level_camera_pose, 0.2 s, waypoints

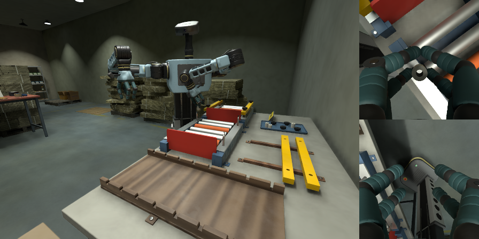R -285 119 872, 0 100 0, -77 0 64, 39, tips 19 -28 131, 19 28 131, -19 28 131, -19 -28 131. L 137 217 1087, 46 87 19, 38 0 -92, 0, tips 19 9 128, 19 -5 127, -19 -15 130, -19 17 130. Base. Camera 379, -1 28 96, 100 3 0
R429530468500600500423500564039t500500500i500500500m500500500r500500500 L534554522546587519538500408000t500500500i500500500m500500500r500500500 B500500500

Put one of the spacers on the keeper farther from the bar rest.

Rr500499500 L530555524545587520540500409000t500499499i500501500m500512495r500489496
